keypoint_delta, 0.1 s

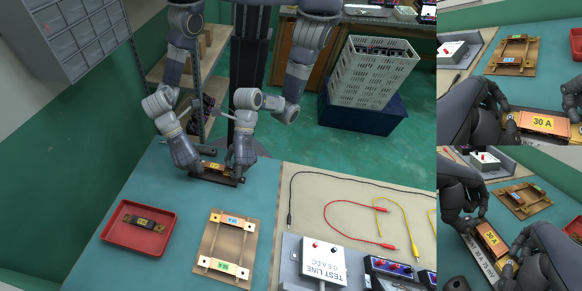R -61 595 417, 36 93 10, 29 -1 -96, 4, tips 18 33 106, 18 62 108, 6 43 71, -10 41 61, -21 39 56. L 32 594 389, -36 93 -11, -29 0 96, 5, tips 18 -32 106, 18 -62 108, 7 -44 71, -10 -41 60, -21 -39 56. Base. Camera 633, 0 77 64, 100 0 0

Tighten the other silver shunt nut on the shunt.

R500500500501501496499501504t500500501i500500500m500500502r500500503l500500503 L500500500501501495498501504t500499500i500501500m500500502r500500503l500500503 B500500500
